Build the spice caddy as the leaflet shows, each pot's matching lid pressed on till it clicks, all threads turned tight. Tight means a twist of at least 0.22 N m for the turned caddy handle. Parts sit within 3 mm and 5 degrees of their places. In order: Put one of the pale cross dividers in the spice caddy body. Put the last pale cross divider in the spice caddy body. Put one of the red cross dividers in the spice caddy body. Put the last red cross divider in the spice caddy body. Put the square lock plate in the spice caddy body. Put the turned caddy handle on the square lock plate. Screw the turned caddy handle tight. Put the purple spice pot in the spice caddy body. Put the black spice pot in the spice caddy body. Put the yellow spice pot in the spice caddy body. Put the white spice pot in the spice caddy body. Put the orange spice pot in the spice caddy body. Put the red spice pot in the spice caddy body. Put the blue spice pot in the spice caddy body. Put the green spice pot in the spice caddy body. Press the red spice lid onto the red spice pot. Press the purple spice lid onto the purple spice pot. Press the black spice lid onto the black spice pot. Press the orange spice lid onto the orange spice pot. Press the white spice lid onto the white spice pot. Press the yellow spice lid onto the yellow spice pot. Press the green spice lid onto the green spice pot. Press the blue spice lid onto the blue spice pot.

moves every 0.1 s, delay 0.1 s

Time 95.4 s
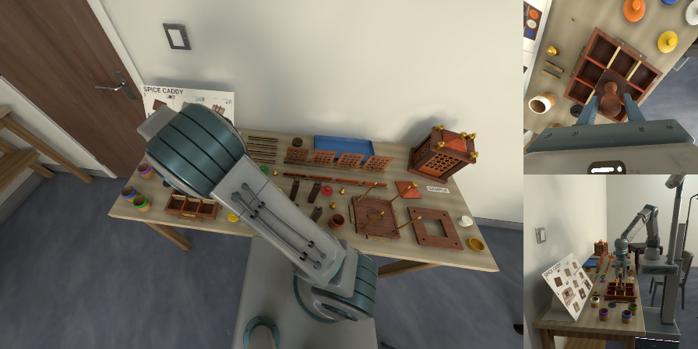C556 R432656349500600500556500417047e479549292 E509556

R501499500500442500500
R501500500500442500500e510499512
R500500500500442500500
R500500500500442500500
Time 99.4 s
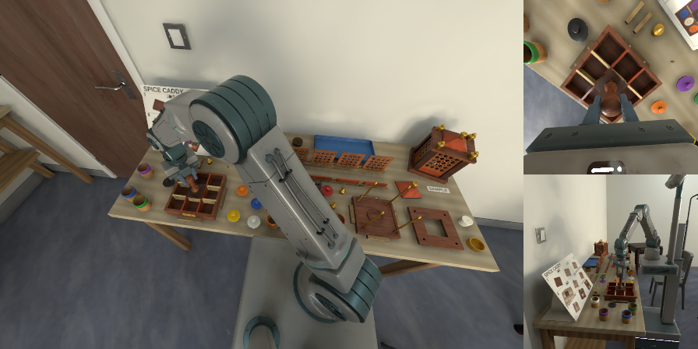C556 R432656349500600500583500556033e488547303 E509556

R501500500500558500500
R501500500500558500500
R501500500500558500500
R501500500500559500500
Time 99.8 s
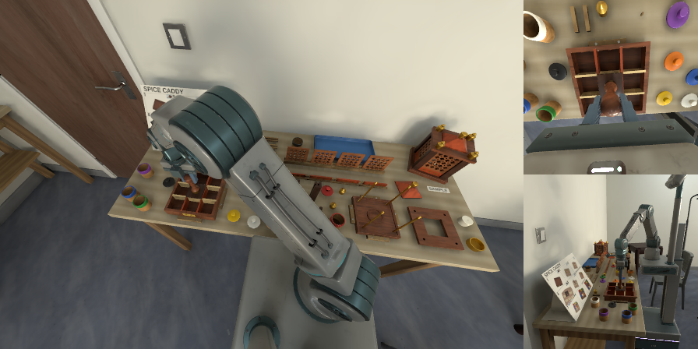C556 R432656349500600500599500487033e484548298 E509556

R501500500500559500500
R501500500500558499500
R501500500500558499500
R500500500500558499500e485507482
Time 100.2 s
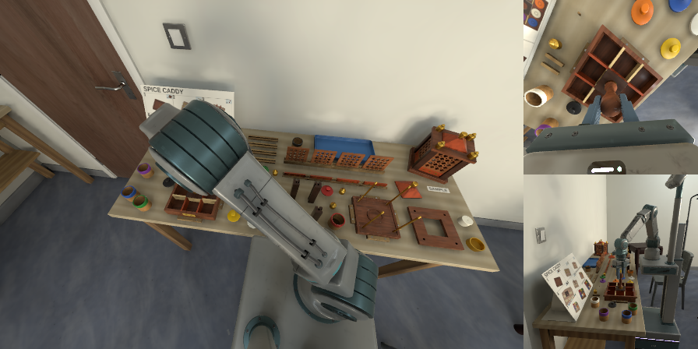C556 R432656349500600500548500412033e479549292 E509556

R500500500500559500500
R500500500500559500500
R501500501500558500500
R500500501501550500500
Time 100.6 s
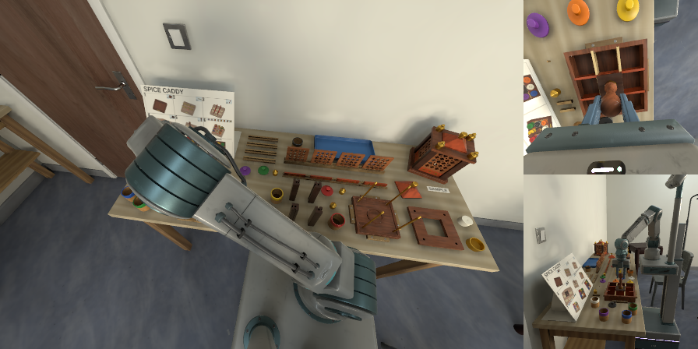C556 R432656349500600500478500402033e474552285 E509556

R500500502501539500500
R501500501500523500500
R501500501500510500500
hold
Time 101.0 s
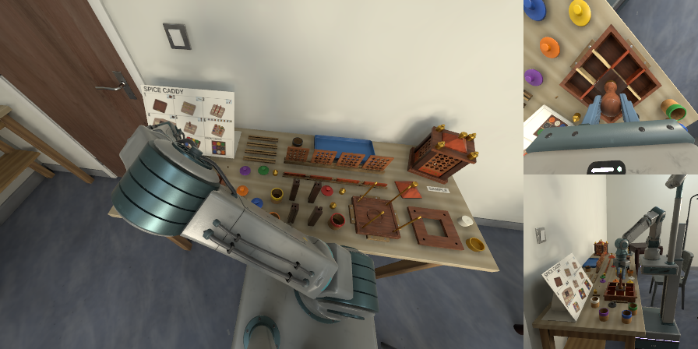C556 R432656349500600500424500436033e471554282 E509556

hold
R501500501500500500513
hold
R501500501
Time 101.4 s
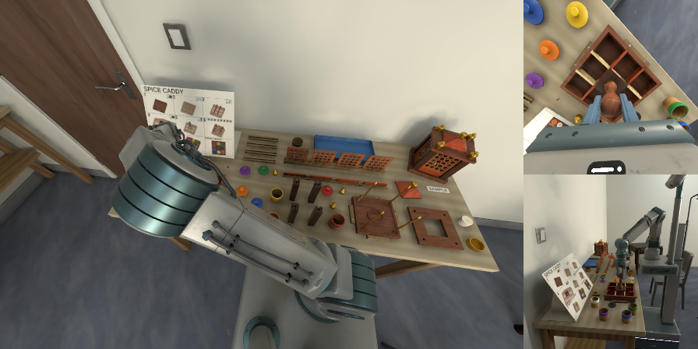C556 R432656349500600500422500437041e470554282 E509556

hold
hold
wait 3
R499500499
hold
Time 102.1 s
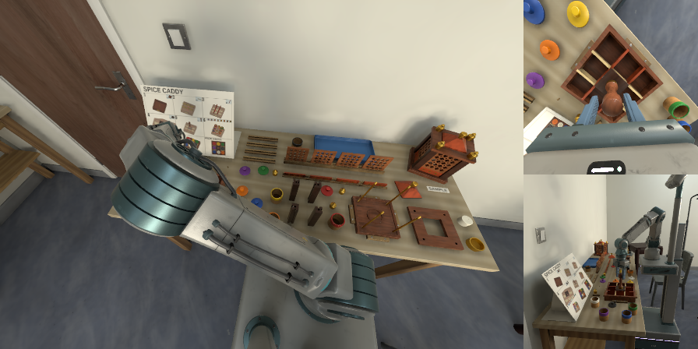C556 R432656349500600500422500437046e470554282 E509556

hold
hold
R501500500500493500500
R500500500500484500500
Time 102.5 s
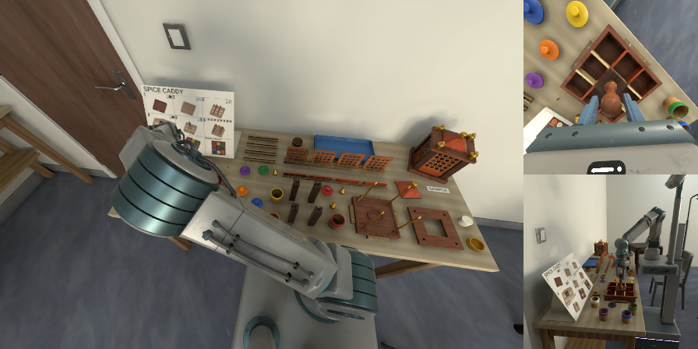C556 R432656349500600500422500437046e470554281 E509556

R500499500500475500500
R500499500500469500500
R501500500500467500500
R500500500500466500500
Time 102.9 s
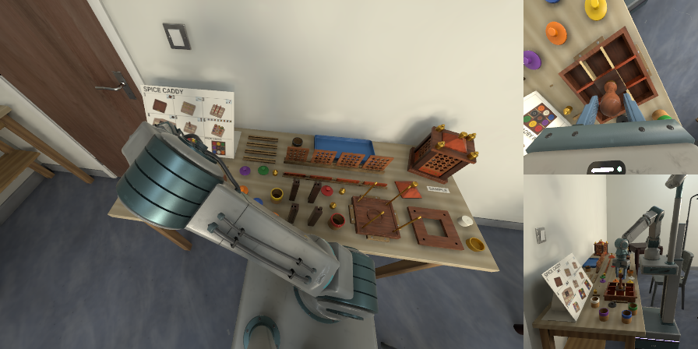C556 R432656349500600500446500416046e472553284 E509556

R500500500500466500500
R500500500500470500460
R501500500500488500460
R500500500500507500467
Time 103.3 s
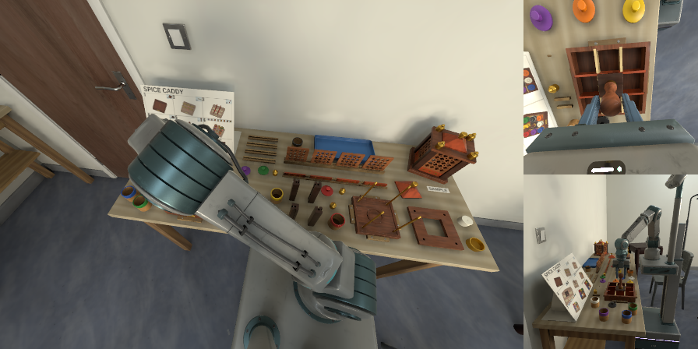C556 R432656349500600500490500400033e475551287 E509556

R500500500500523500500
R500500500500532500500
R501500500500535500500e491506488
R501500500500535500500
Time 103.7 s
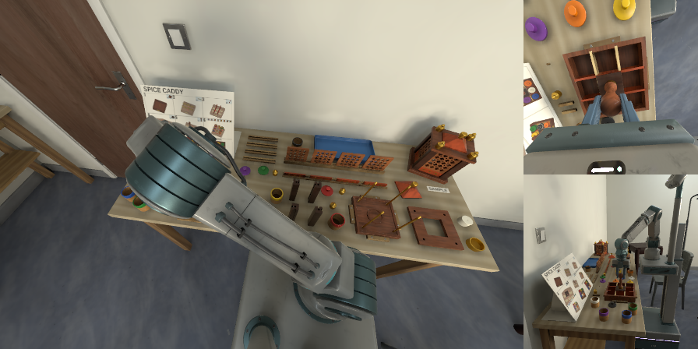C556 R432656349500600500467500405033e474552286 E509556

R500500500500535500500
R500500501501534500500
R500500500501522500500
R501500500500510500500
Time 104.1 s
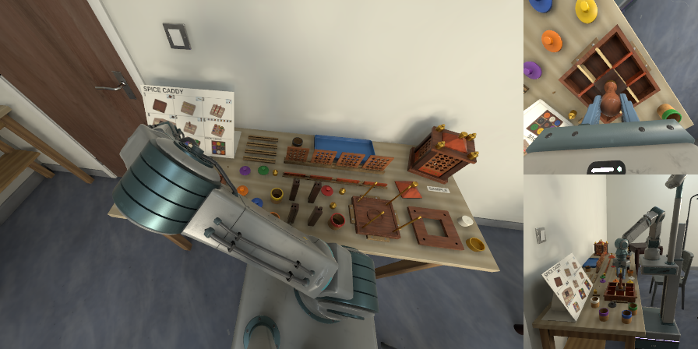C556 R432656349500600500428500431033e471554282 E509556

hold
hold
R501500500500501500513
hold
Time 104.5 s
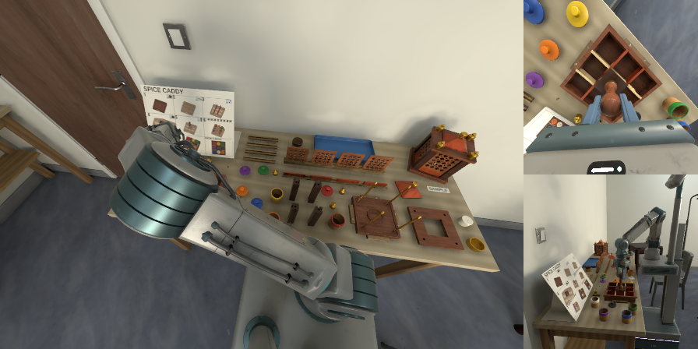C556 R432656349500600501423501437033e470554281 E509556

hold
hold
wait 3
R500493500
R501485500
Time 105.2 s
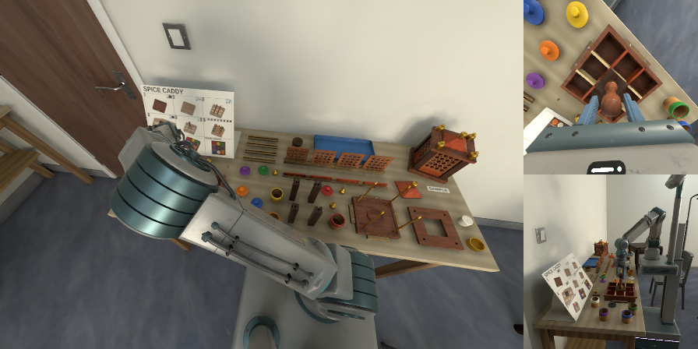C556 R432656348500600501422501437046e470554281 E509556

R503472500500499500500
R508462500500498500500
R518457498500497500500
R531461497500495500500
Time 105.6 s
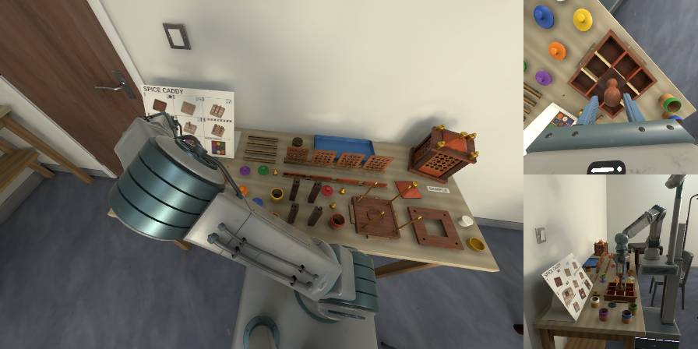C556 R433648349500600501422501437046e474549279 E509556

R543474497500492500500
R551488497500490500500
R555495496500490499500
R555495496500490499505
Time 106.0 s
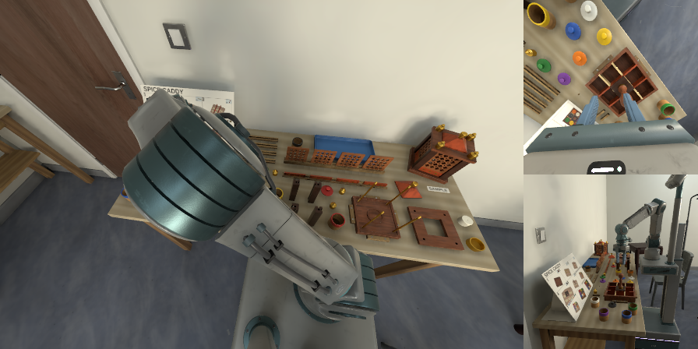C556 R449634347500600501430500429046e487538276 E509556

R555495496499489499500
R555495497499489500500
R555495496500490500500
R555495496500490500500
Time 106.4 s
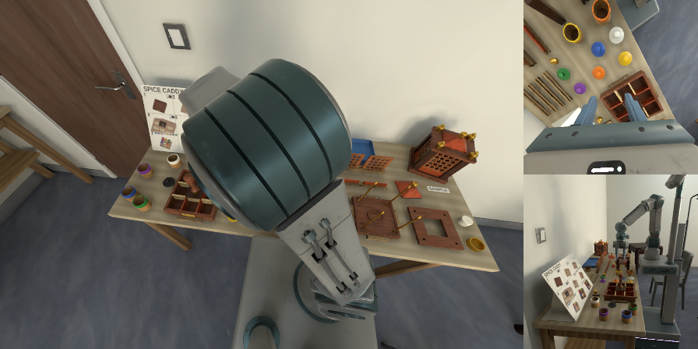C556 R472632345500600500441500419051e502529276 E509556

R555495496500490499500
R555495497500490499500
R555495496500490499500
R555495495500490500500
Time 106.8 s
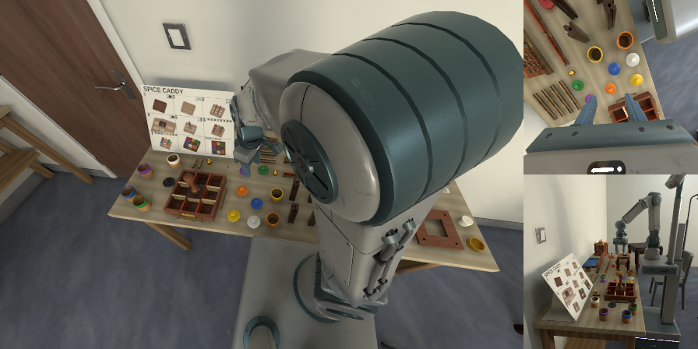C556 R495630344500600500454500411051e519522274 E509556

R555495496500490500500
R554495496500490499500
R551495496500490499500
R546496497500491499500
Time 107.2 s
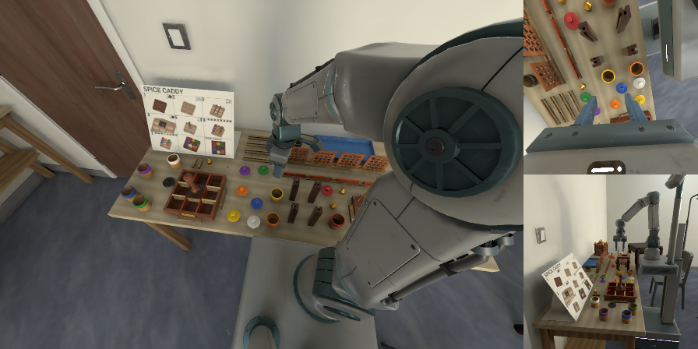C556 R517628342500600501467500406051e536519271 E509556

R534497498500494500500
R521498499499496500500
R509499499
hold
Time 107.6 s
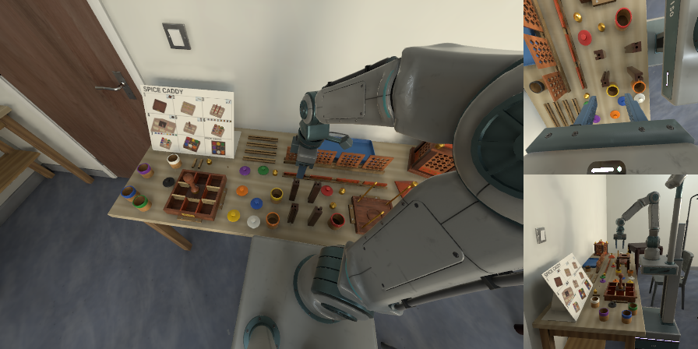C556 R532627341499600500477500403051e544519269 E509556

R500500500
hold
hold
hold
hold
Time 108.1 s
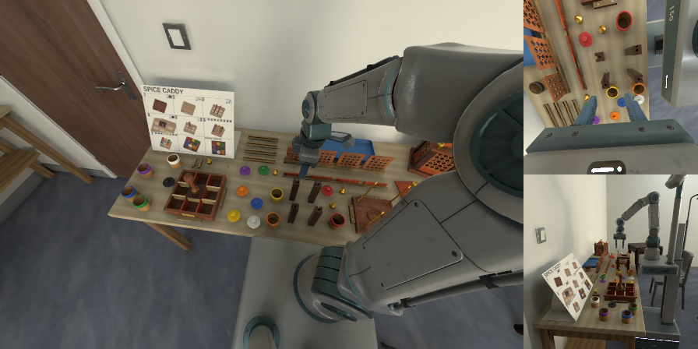C556 R533627341500600500477500403051e544519269 E509556

R500500501
hold
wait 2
B500500501
B498500506
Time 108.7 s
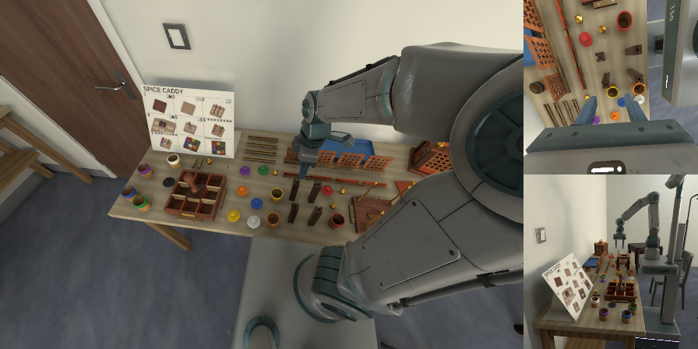C556 R533627341500600500477500403051e544519269 E509556

B493500517
B488500532
B483499545
R499500499 B479499556
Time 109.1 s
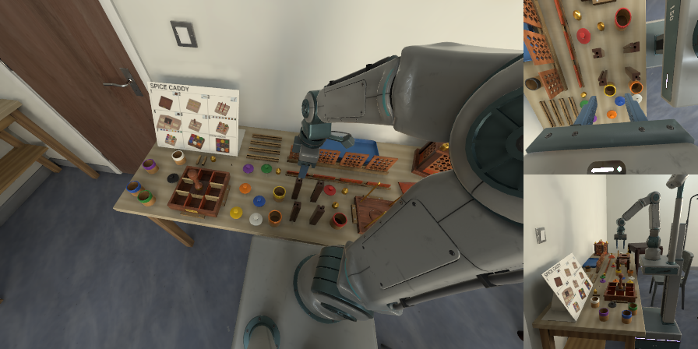C556 R533627341500600500477500403051e544519269 E509556

B475499564
B473498571
B470498578
B469498581
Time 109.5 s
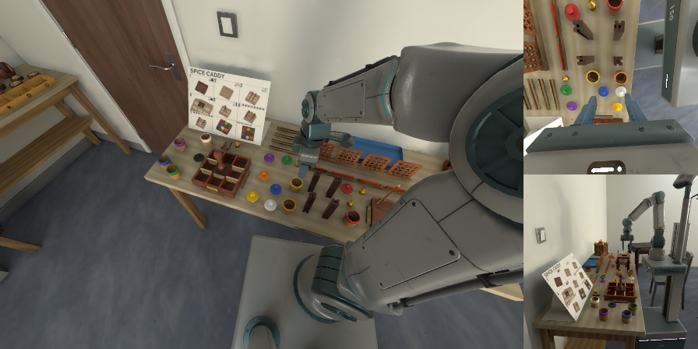C556 R533627341500600500477500403051e544519269 E509556

B469498581
R500500500 B469497581
B470497578
B472498571
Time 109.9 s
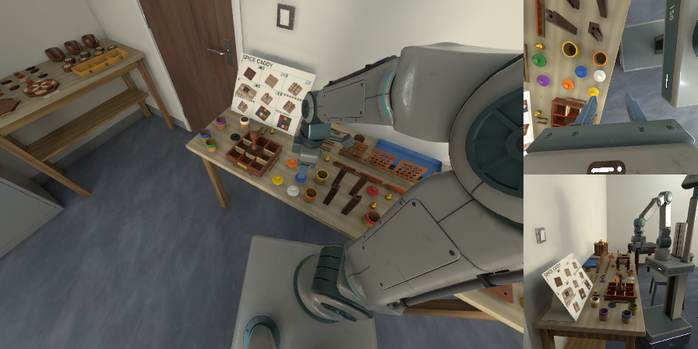C556 R533627341500600500477500403051e544519269 E509556

B476498562
B479498553
B483499544
R501500500 B487499531
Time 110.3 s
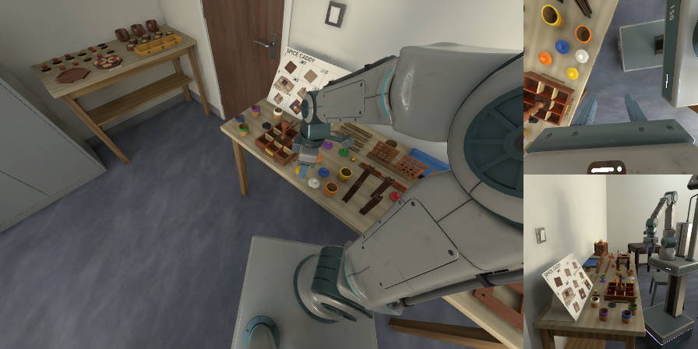C556 R532627341500600500477500403051e544519269 E509556

B493499519
B499499509
R501500501 B506499511
B516500524
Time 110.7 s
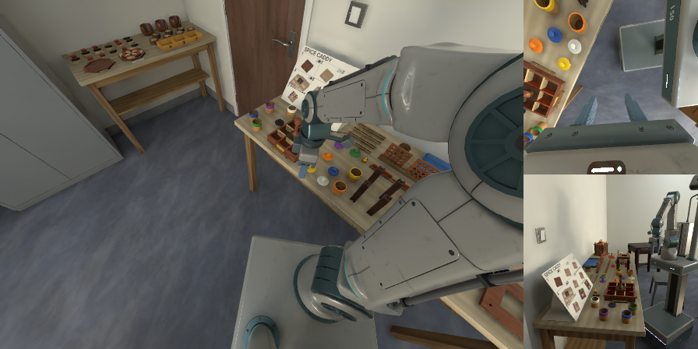C556 R533627341500600500477500403051e544519269 E509556

R500500501 B526500543
B535501559
R499500501 B541502570
R499500500 B546503578
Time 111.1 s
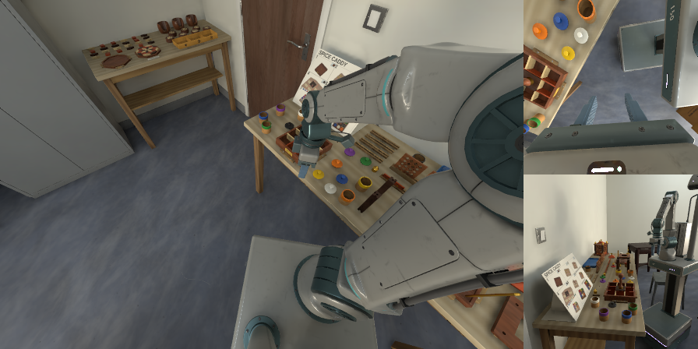C556 R533627341500600500477500403051e544519271 E509556

B549504581
B549504581
B546504577
B542503568
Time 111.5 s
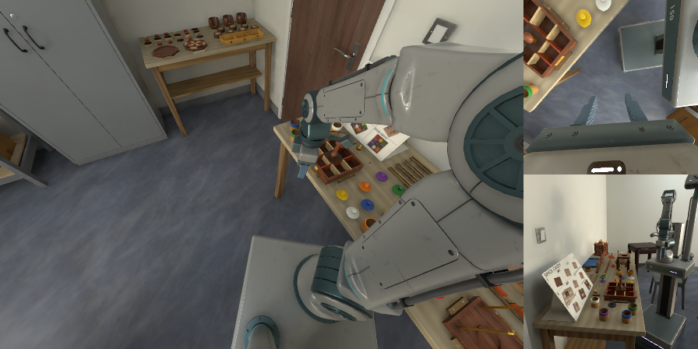C556 R532627341500600500477500403051e544519269 E509556

B535503557
B527502543
B518502528
hold
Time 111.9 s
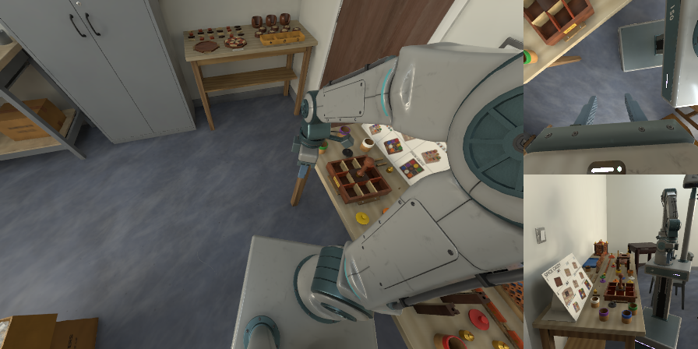C556 R532627341500600499477499403051e544519269 E509556

R502500499
hold
hold
R500500501
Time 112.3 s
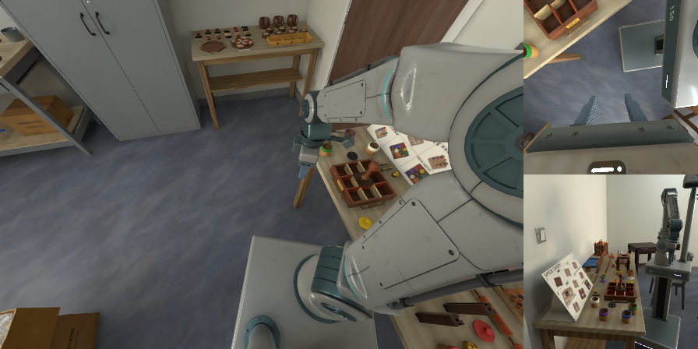C556 R533627341500600500477500403051e544519269 E509556

hold
hold
hold
B500500500 E499500
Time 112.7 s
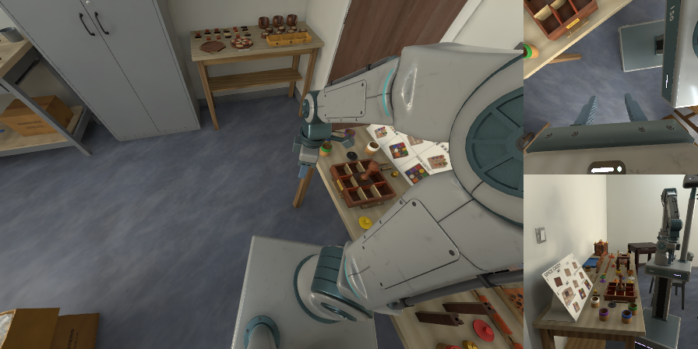C556 R533627341500600500477500403051e544519269 E509556

E484499
E458497
E423495
E391493
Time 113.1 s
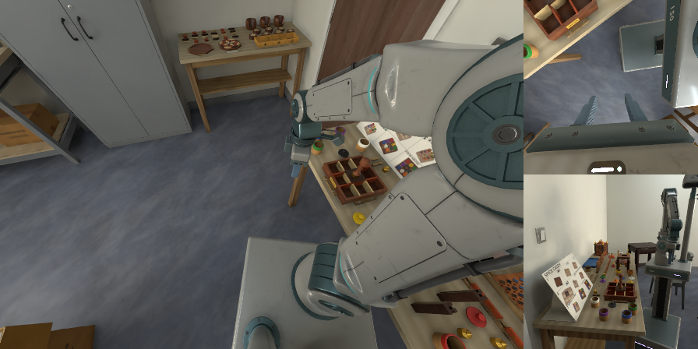C555 R523627343500600500486500401051e541519273 E504556

E366492
E353491
E352491
E365492
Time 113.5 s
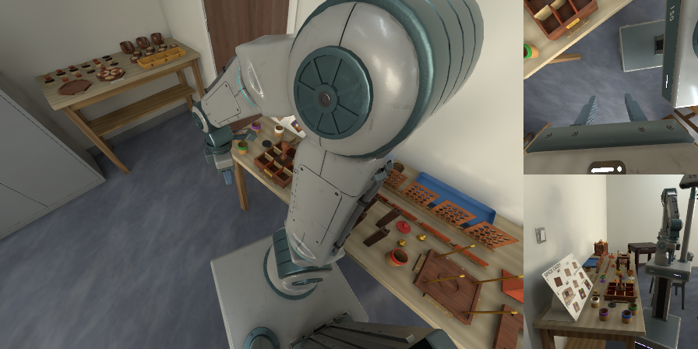C553 R463628340500600500539500408051e514520288 E473554

E390493
E425495
hold
hold
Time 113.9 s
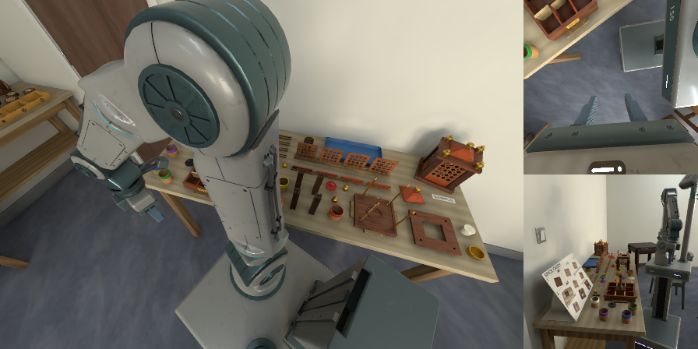C552 R420628313500600500575500434051e489520289 E447552

hold
hold
hold
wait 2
R498502506500499500500
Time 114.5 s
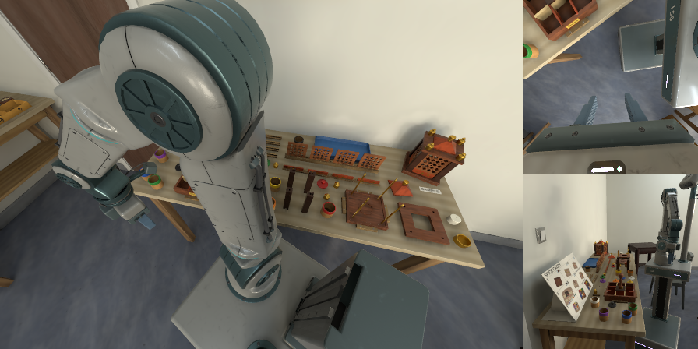C552 R418628310500600500577500437051e487520288 E445552

R495505513501497500500
R489509524501495499500
R485513534502493499500
R482516544502491499500
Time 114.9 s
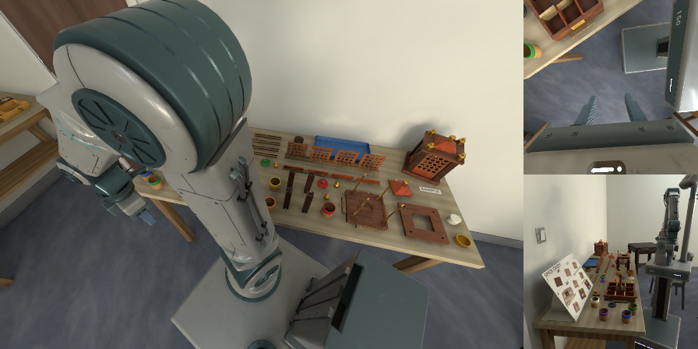C552 R415630315501600500580500440051e480521283 E445552

R481518548502489499524
R480518549502489499500
R480518548503489499500
R480517548503489499500
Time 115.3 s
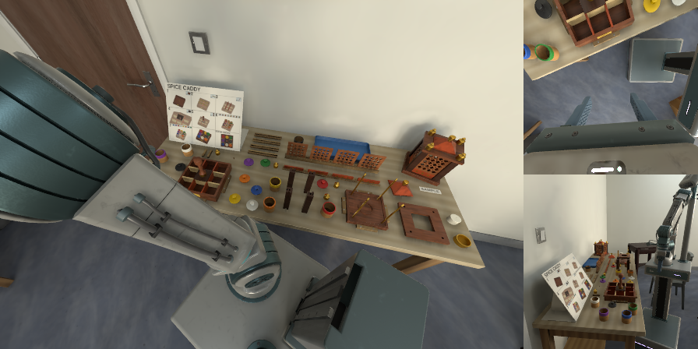C552 R409636331502600503587499450071e455528279 E445552

R480518549503489499500
R480518549503490500500
R480518549503490500500
R480517549503490500500
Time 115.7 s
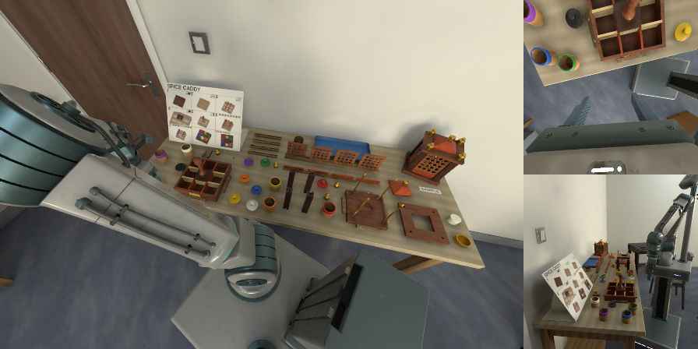C552 R400645354504600507594499465075e438537288 E445552

R479517549503489500500
R479517548503489500500
R480517548503489500500
R479517548503490500500
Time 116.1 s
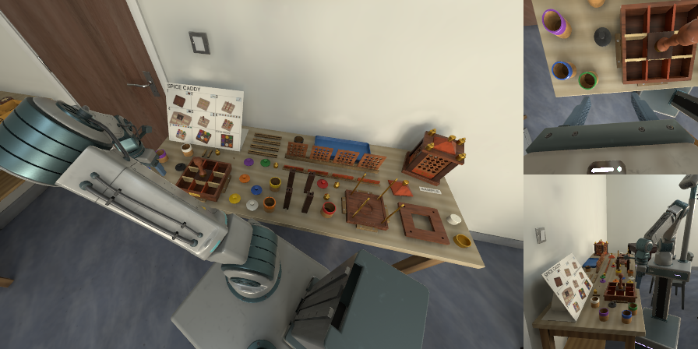C552 R391652374503599511598499480075e428549302 E445552

R479517549503490500500
R479517549503489500500
R479517549503489500500
R478517548504489501500
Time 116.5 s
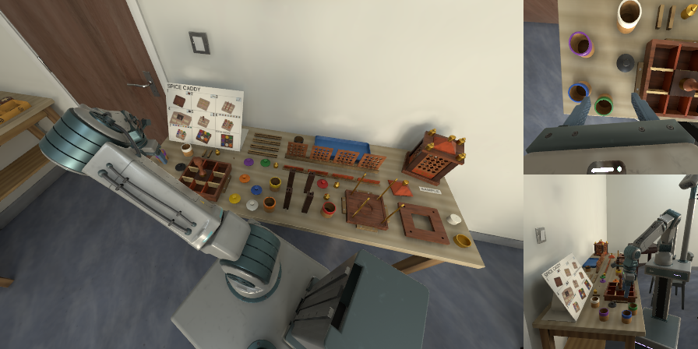C552 R383660394502599515600499495075e421562317 E445552

R479517547504490501500
R480516545503490501500
R482514541503491501500
R486510530502494501500
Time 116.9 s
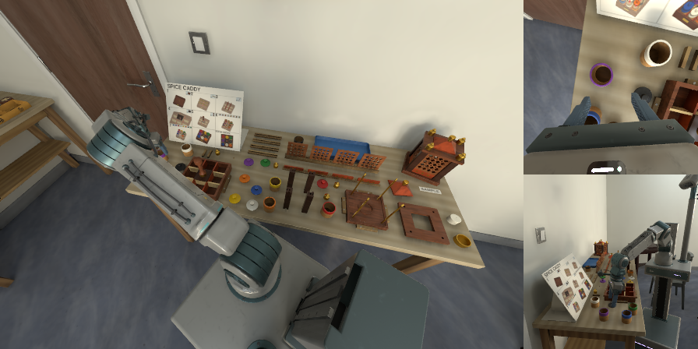C552 R375667414499598519600499510075e420580333 E445552

R490505518502496501500
R495502508
hold
hold
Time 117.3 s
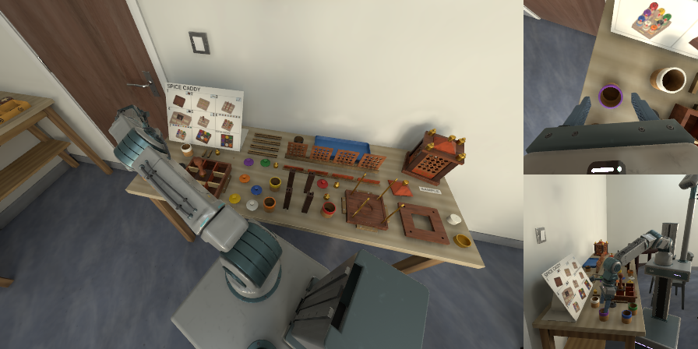C552 R371670423497598521599499516075e421591340 E445552

hold
hold
R499507500
R499515499
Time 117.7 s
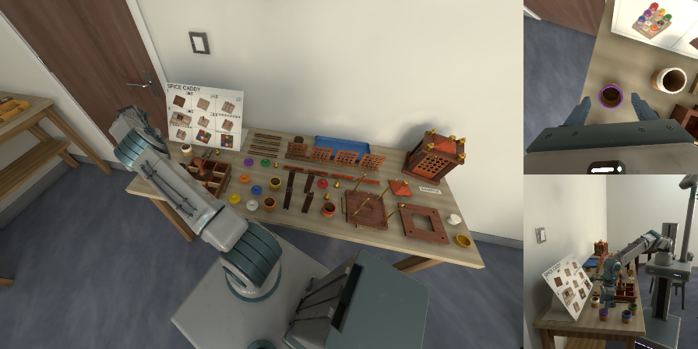C552 R371670423497598521599500516075e421590340 E445552

R499518499
R500515499
R500509500
R500504500500500500460
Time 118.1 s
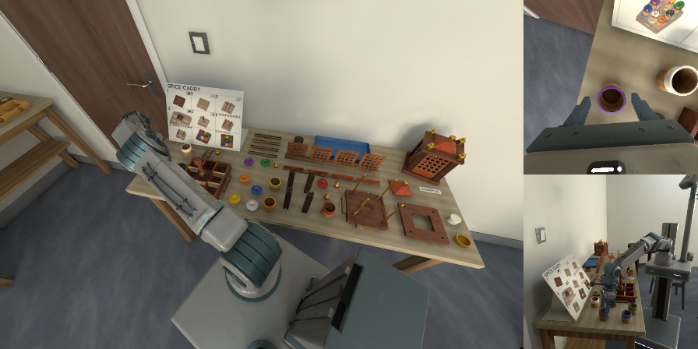C552 R371677423497598521599500516075e420594341 E445552

R500501501500500500460
R500501500500500500460
R500501500500500500490
R500501500500500500490
R500501500500500500490
hold
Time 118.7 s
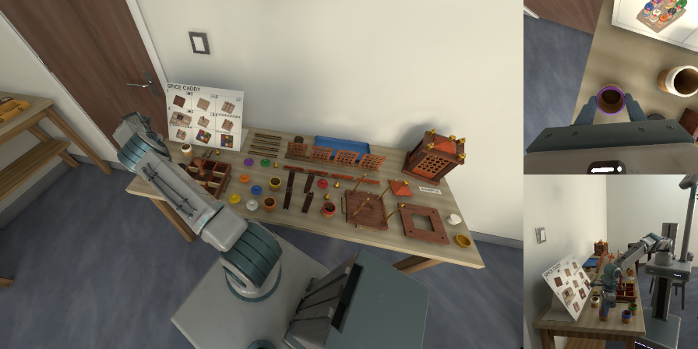C552 R370678423497598521599500516051e420595341 E445552

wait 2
R500494500
R500486500
R501471500
R504460498500503499500
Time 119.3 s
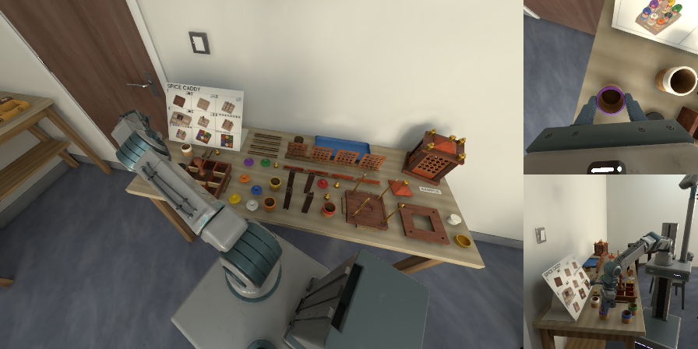C552 R371674423497598521599500516051e420593341 E445552

R508454495500508499500e501473487
R513455491500514500500e500469482
R520463487500521500500
R526474484500526500500
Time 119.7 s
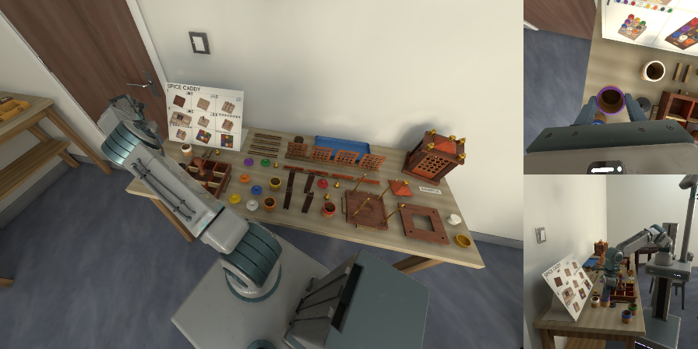C552 R375656420500598522600500502051e421582336 E445552

R529486482500529500500
R530494481500531500500
R531501481500531499500
R531507481500531499500
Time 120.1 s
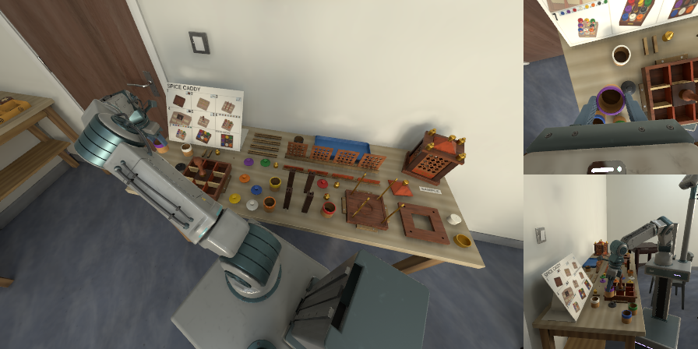C552 R386650413508598520592500461051e421571326 E445552

R530510481500531500500
R529512480500531500500
R529512480500531500500
R529512481500531500500e493500487
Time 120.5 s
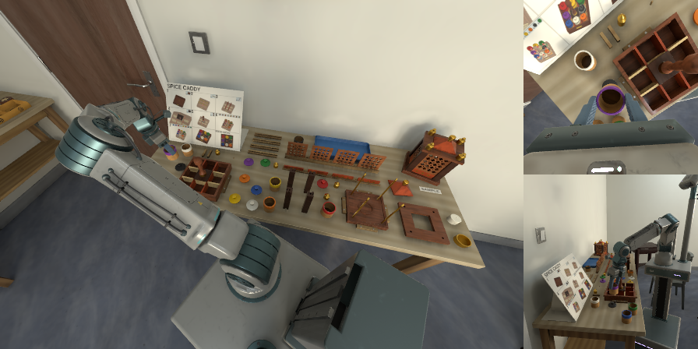C552 R399655405516598515566501425051e419567319 E445552

R529512481500530500500e494501488
R529512480499530500500e495501490
R527511481499528500500
R524510484500526500500
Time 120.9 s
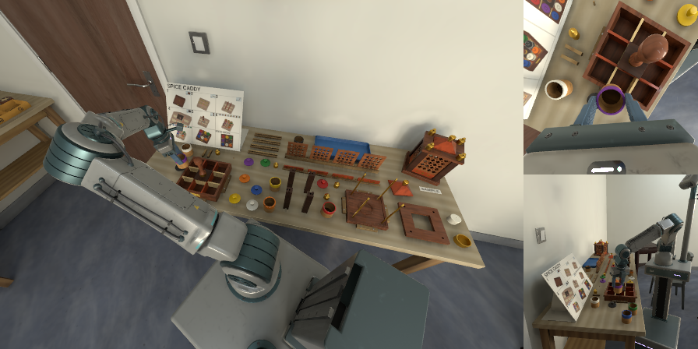C552 R411660396520598506528501404051e417567314 E445552

R517508488500519500500
R511505492500512499500
R505502496
hold
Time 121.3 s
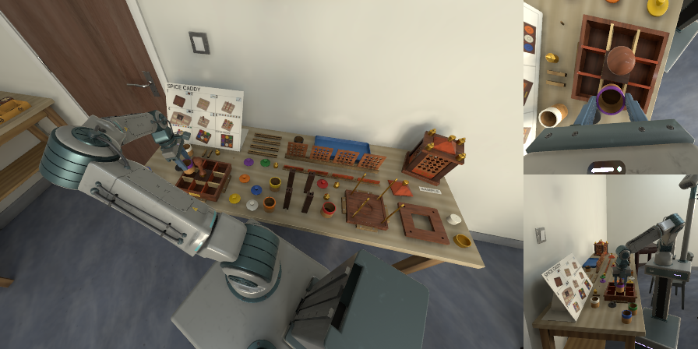C552 R417663392522598502504501400051e416567312 E445552

R500500500500500500500
hold
R500501500
R500505501500500501500
R500510501500500502500
R500512501
